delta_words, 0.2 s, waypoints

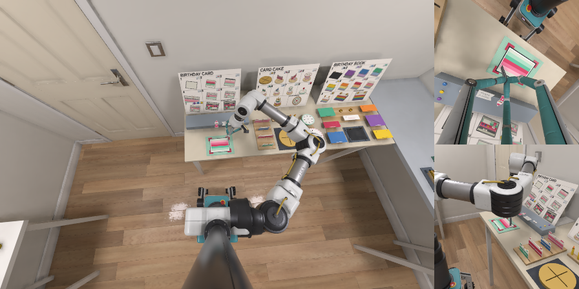R 72 853 404, -21 98 -2, -97 -21 -10, 1, tips 0 -8 199, 6 4 199, -5 3 200. Base. Camera 984, 0 93 36, 100 0 0

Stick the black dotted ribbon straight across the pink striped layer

R right 5 up 2 away 1 close 1t500503499i497498499m504497498 B500500500
